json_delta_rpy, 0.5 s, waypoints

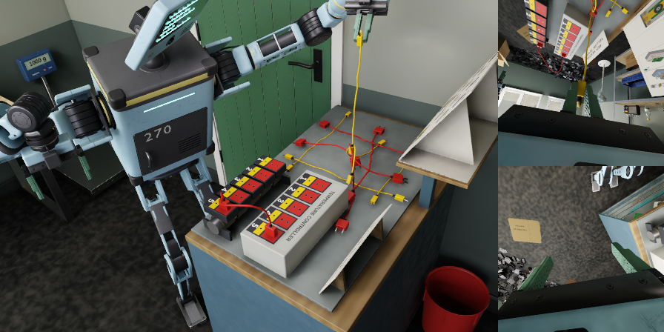R 321 -367 310, 0 0 -100, 0 100 0, 110. L 469 474 482, 41 -58 -71, 82 57 0, 14. Base. Camera 1303 -342 936, -71 36 -60, 52 85 -11

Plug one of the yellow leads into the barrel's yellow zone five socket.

{"right": {"position": {"x": -0.3, "y": -0.2, "z": 0.3}}, "left": {"position": {"x": -0.2, "y": -0.6, "z": 36.1}, "rotation": {"roll": 0.0, "pitch": 0.1, "yaw": -3.1}, "grip": 0.00}}
